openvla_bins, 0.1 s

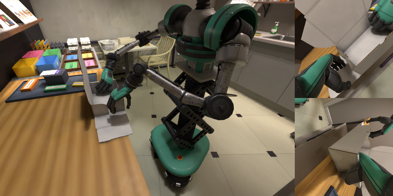R -294 -52 864, -69 66 30, 39 69 -61, 4, tips 17 38 123, 23 57 124, 4 56 123, -12 52 120, -28 58 109. L -128 46 666, 1 83 56, 98 -12 15, 50, tips 15 -14 124, 21 -79 125, 4 -79 125, -13 -79 122, -28 -82 110. Base. Camera 1291, 0 -82 -57

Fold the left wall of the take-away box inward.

128 128 128 128 128 128 0 128 128 128 128 128 128 128 128 128 128 128 128 128 128 128 130 129 128 128 131 130 137 128 128 128 128 127 128 128 128 128 128 128 128 128 128 128 128 128 128
